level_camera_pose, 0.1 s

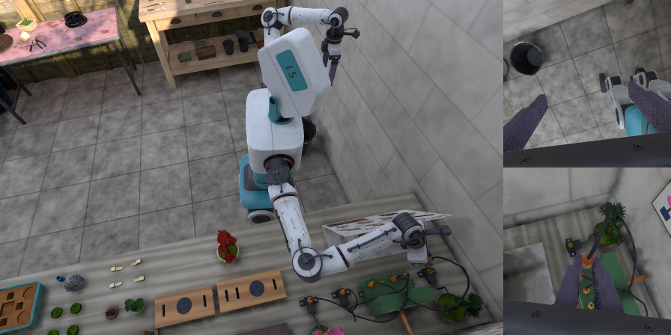R 542 979 268, 56 82 -14, -25 0 -97, 17. L 303 831 1080, 0 100 0, 2 0 -100, 128. Base. Camera 1273, -5 83 56, 100 6 0
R636745317556582486475500403017 L576708520500600500502500400128 B500500500

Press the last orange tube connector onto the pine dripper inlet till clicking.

R648749319556582486476500403000
